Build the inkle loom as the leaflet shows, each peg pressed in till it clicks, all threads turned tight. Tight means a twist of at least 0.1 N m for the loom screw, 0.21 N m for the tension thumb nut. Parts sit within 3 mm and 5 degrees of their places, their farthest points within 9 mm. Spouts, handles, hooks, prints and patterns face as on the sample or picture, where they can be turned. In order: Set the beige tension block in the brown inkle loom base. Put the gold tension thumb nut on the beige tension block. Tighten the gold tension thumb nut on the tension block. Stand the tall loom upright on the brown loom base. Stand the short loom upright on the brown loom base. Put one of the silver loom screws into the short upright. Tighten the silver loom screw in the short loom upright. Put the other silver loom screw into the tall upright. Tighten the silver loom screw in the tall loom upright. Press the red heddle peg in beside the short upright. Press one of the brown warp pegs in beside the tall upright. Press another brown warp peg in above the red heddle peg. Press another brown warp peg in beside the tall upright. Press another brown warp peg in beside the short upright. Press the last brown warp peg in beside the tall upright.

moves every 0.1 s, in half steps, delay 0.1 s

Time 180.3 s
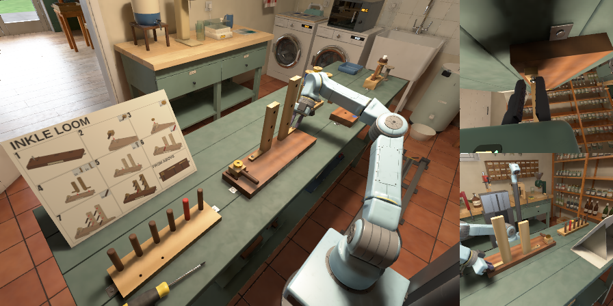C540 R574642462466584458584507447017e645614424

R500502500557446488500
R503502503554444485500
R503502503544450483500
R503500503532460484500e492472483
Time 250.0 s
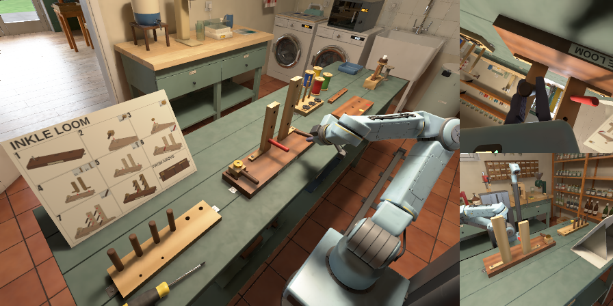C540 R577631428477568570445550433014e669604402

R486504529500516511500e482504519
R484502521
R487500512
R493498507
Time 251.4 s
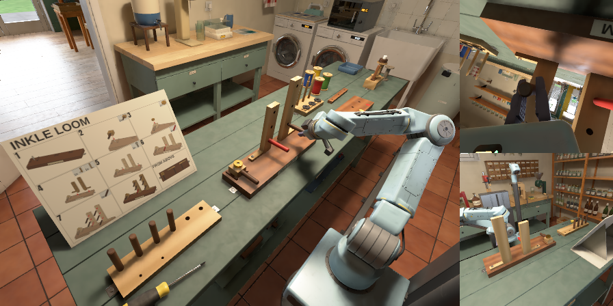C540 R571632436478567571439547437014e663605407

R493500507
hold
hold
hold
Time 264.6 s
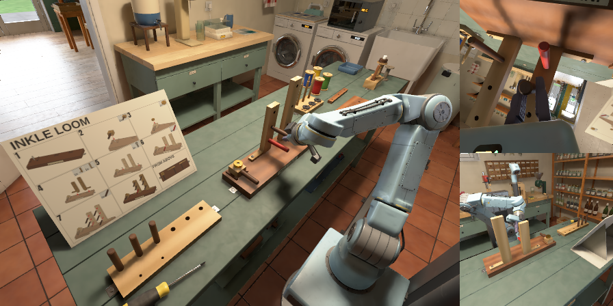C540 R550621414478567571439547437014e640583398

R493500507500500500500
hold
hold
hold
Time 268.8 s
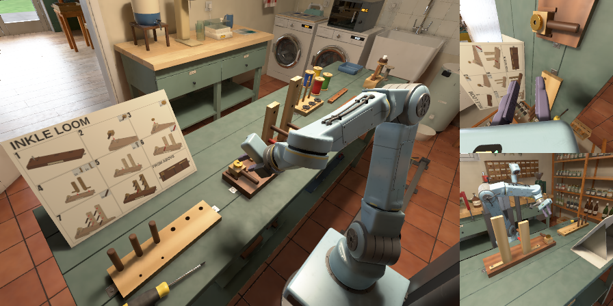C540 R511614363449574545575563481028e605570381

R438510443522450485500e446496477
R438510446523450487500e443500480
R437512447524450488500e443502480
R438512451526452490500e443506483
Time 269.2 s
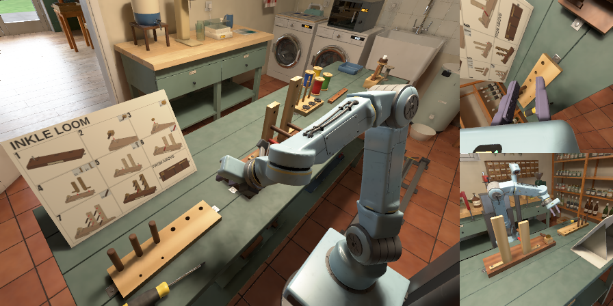C540 R498616351443573538582554521028e593569376

R438514454526452490500
R442514456526452490500
R442516459529452492500
R443516463530452494500
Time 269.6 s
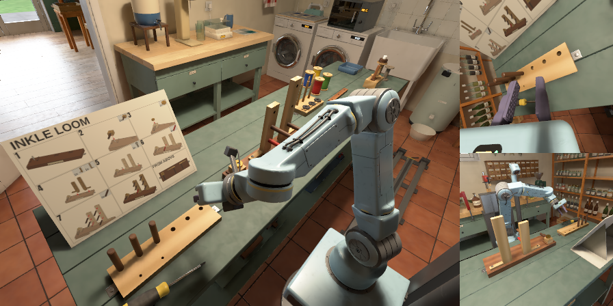C540 R485619340436571530571539559028e581571373

R447518467530454494500e446522504
R447520470531454495500
R451520474531454495500
R453520479530456497500
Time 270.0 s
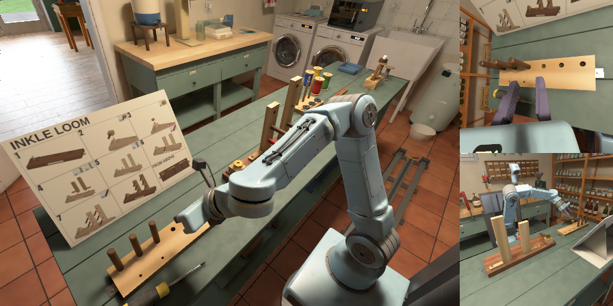C540 R473623333430567523546519587028e570576373

R455522487526464498500
R459526492520474501500
R468522498510486502500
R479516501503496500500
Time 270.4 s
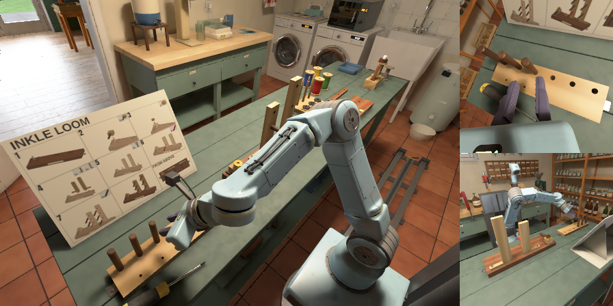C540 R464628331426564518524502597028e562580373

R489510502
R493506501
R494504503
hold
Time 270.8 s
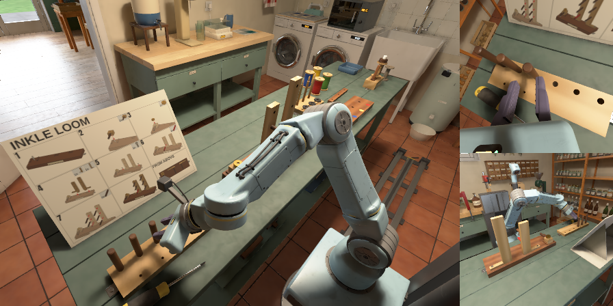C540 R461630331426564517524501597028e560581373

hold
hold
R490510504e486512508
R479522506
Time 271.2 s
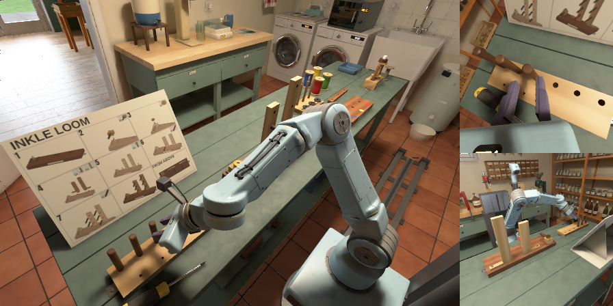C540 R460631332425564517524501597028e559582374

R471528508
R474524505
R477518505
R483512499
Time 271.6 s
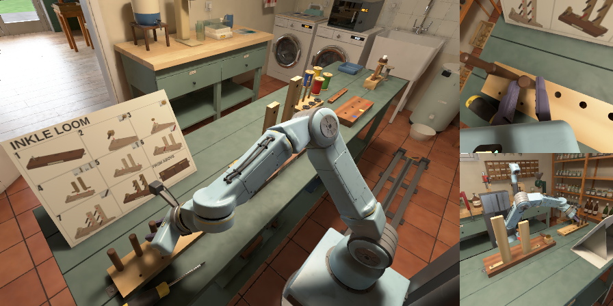C540 R454636333426565518524502597028e554586375

R492506497
hold
hold
R500500500500500500471
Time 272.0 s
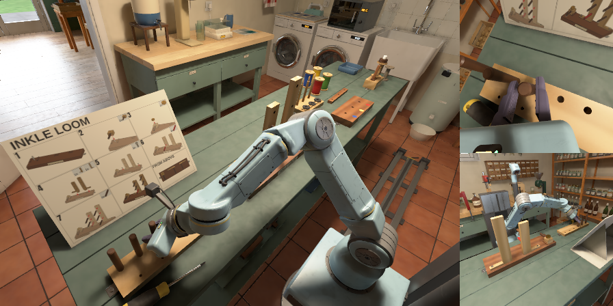C540 R453637333426565518524501597028e553587374

hold
hold
hold
hold
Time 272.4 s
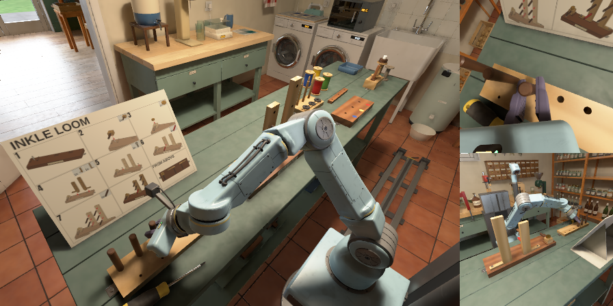C540 R453637333426565518524501597015e553587374

hold
hold
hold
R500480500
R501460501499502501500
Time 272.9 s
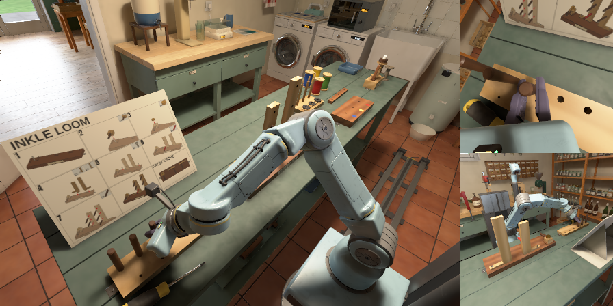C540 R453636333426565518524501597014e553587374

R514450509489512502500
R526450516477524502500e532482508
R537458525469534505500e536482515
R543470528464540506500
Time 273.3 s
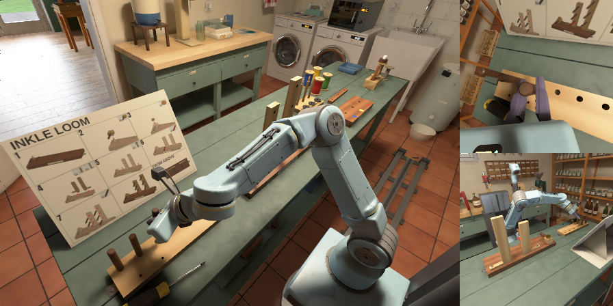C540 R458625336427566519539517591014e560583375

R548476534463542507500
R557478537460542507500
R565480543462544509500e564478525
R568484546463544507500e567482525
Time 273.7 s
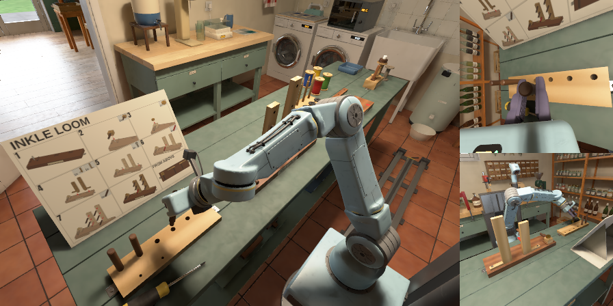C540 R471620344430567523562543565014e572577380

R572486550463542507500e576482525
R578486553464542509500e581484528
R582486555467544509500e583490530
R585488555467544509500e584496534
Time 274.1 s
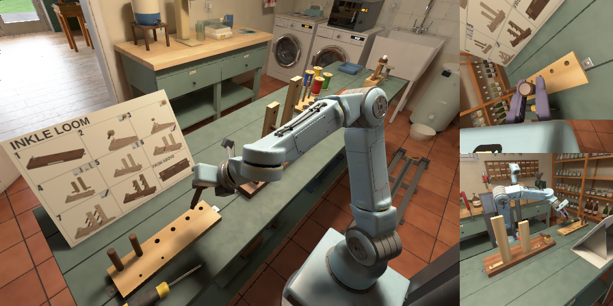C540 R488617355433569526574561529014e590574386

R584490558467542509500e586504540
R589490562466544510500e589512545
R594490565466546510500e593520547
R594492565467546512500e595526545
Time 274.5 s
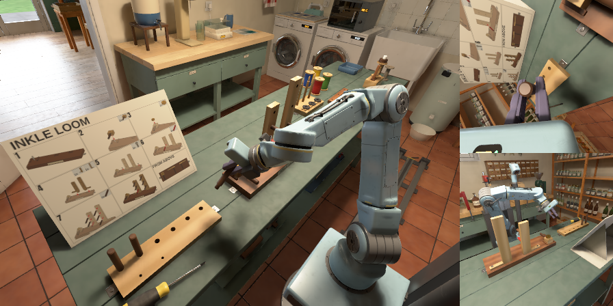C540 R507615368436571530571569487014e609577395

R594492568468546513500
R594492568468544513500
R594494568468544513500
R594494571468546513500
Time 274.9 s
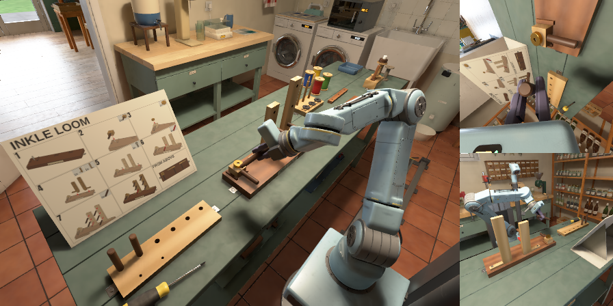C540 R528613382439572533553568449014e630584403

R593494569468548513500
R588496568470546515500e589548513
R584496566471546516500e585548508
R581496569470548517500e582544500
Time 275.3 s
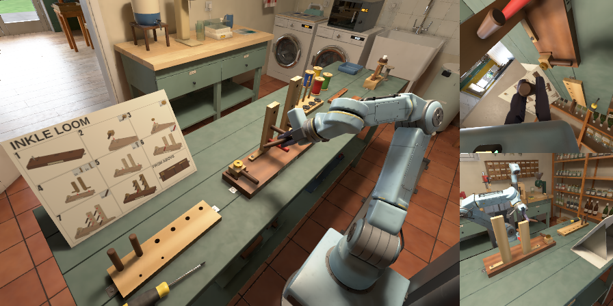C540 R547612397443574537523557421014e650594405

R577496565470548517500e575540492
R570496563471546516500e565536488
R565496560473546518500e557532485
R560496559474548519500e550528483
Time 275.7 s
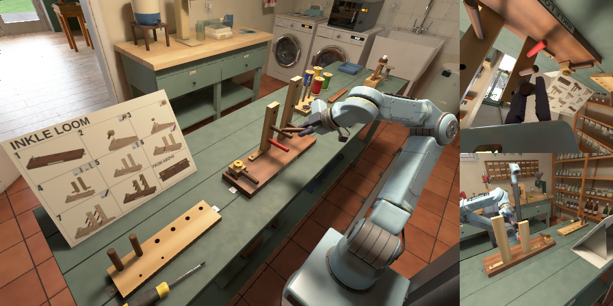C540 R563611410447575540486538409014e665602403

R552498555475548518500e540522484
R545498554474548519500
R535498549475548520500
R528498548475546520500
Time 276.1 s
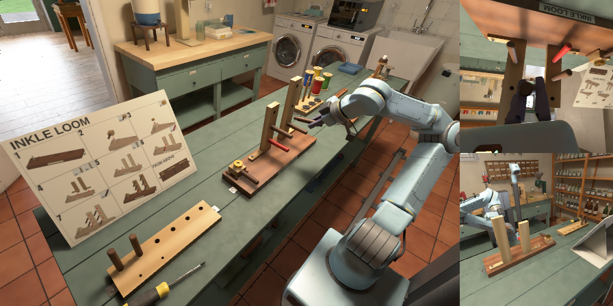C540 R573611422450575544449515415014e672606400

R513498546480538516500
R501498545485530514500
R492498532493518507500
R488498522
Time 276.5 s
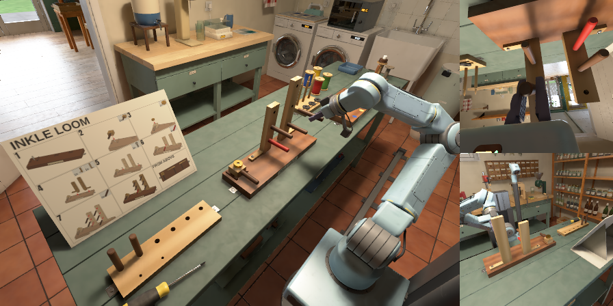C540 R575610431453576546431500428014e672606400

R487500512
R490500507
R494500505
hold
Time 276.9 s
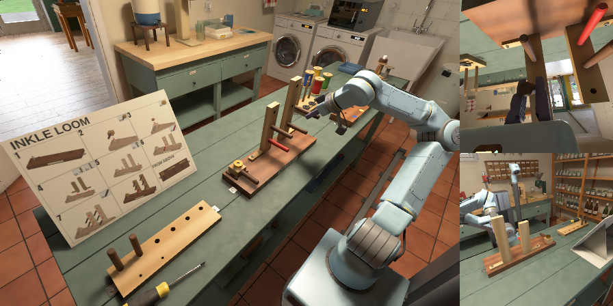C540 R572610433453575546430500428014e670605401

R499500501
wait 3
R496502504
R493502510
R491502511
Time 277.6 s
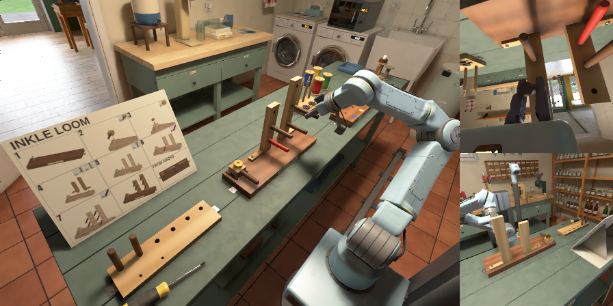C540 R572611434453576546430500428014e669605402

R493500507e493506512
R493500507e493504512
R494500508e494502508
Re497500503
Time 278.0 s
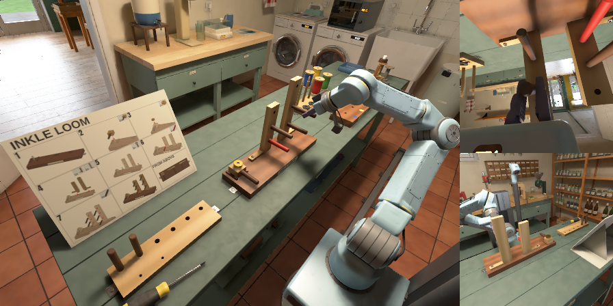C540 R570611435453576546430500428014e667605404

hold
hold
R494500505
R491500508
R490500510
